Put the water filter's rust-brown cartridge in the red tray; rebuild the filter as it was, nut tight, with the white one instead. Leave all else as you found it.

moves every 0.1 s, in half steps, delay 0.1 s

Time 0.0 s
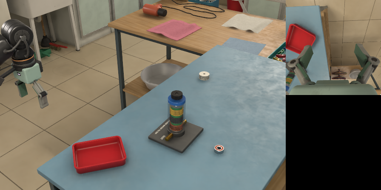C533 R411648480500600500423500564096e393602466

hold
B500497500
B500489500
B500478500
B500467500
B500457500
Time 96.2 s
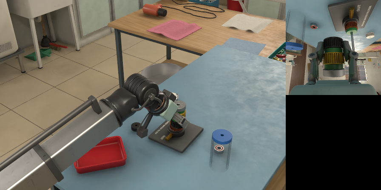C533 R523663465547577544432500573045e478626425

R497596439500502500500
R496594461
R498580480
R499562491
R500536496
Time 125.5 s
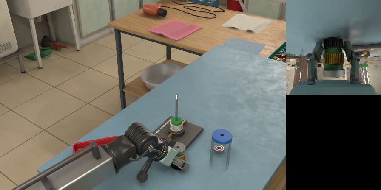C533 R523692454548576543433500574045e475652414

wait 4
R500488500
R500474500
R501444502
R501420509
R502404527
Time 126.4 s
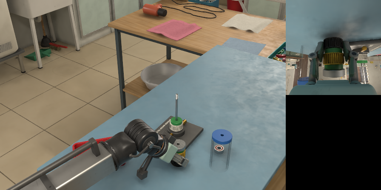C533 R523688454548576543433500574045e476649414

R502400547
R503400565500498500500
R503402577
R504404581
R503404584500498500500
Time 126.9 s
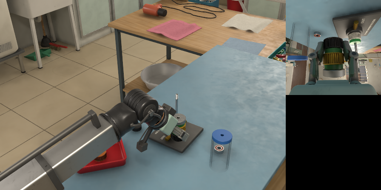C533 R523669464547577544432500574045e477632422

R505404583500498500500
R503402584
R504404581500498500500
R504406581
R503422577500498500500
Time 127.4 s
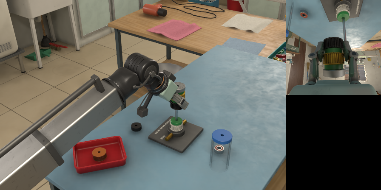C533 R524650480547577544432500573045e480616438

R503442568
R501476550
R501502530502498499500
R501512513
R500512504
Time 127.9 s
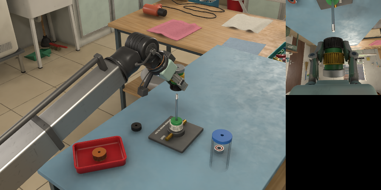C533 R525643491546577544431500572045e481607449

hold
hold
hold
hold
R499510498
R501520497
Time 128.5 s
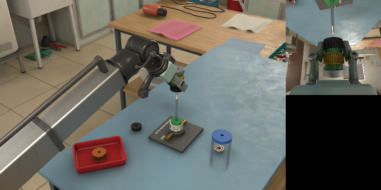C533 R525644491546576545431500572045e481608449

R501528497
R502530499
R500526500
R500522500
hold
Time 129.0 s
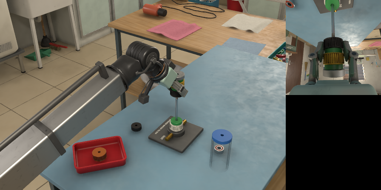C533 R525649491546576545431500572045e481612449

R500508500
hold
hold
hold
hold
R500512500
